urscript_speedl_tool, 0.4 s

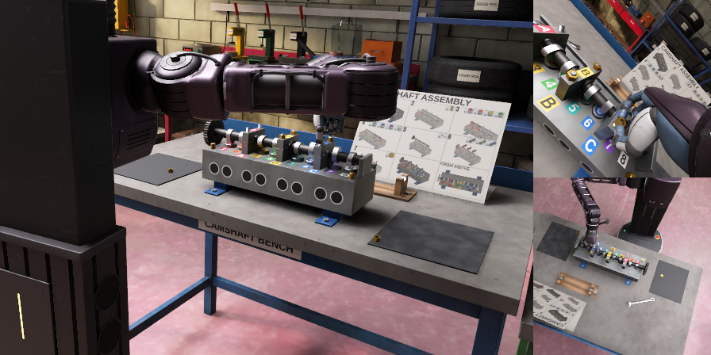R 146 280 1149, 0 100 1, 38 0 92, 4, tips 13 26 91, 18 48 92, 6 38 53, -9 36 47, -18 35 43. Base. Camera 445, 2 31 95, 100 -5 0

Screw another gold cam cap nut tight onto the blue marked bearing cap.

speedl(in_tool([-0.001, 0.001, 0.000, 0.01, -0.01, 0.05]), a=5)
rq_move(255)
set_thumb([0.000, 0.000, 0.000])
set_index([0.000, 0.000, 0.000])
set_middle([0.000, 0.000, 0.000])
set_ring([0.000, 0.000, 0.000])
set_little([0.000, 0.000, 0.000])
set_base([0.000, 0.000, 0.000])
